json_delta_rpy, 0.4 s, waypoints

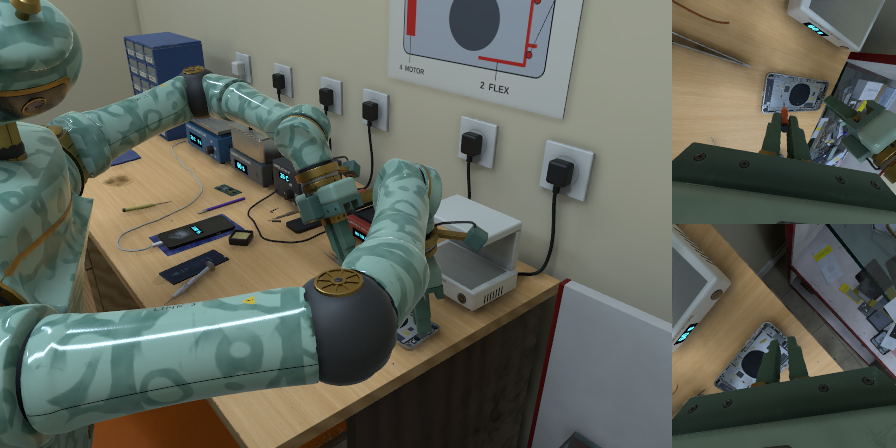R 638 -48 38, 15 -2 -99, -18 -98 -1, 12. L 568 83 82, 20 -45 -87, 35 -80 49, 10. Base. Camera 346 -630 529, 24 85 -46, 96 -28 -2

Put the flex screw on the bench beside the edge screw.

{"right": {"position": {"x": 16.1, "y": 24.2, "z": -15.0}, "rotation": {"roll": 1.8, "pitch": 13.0, "yaw": -1.5}, "grip": 0.07}, "left": {"position": {"x": 0.4, "y": 0.0, "z": -3.3}, "rotation": {"roll": 0.2, "pitch": 0.2, "yaw": 0.0}, "grip": 0.00}, "base": {"forward": 0.1, "left": 0.1, "turn_left": 0.0}}
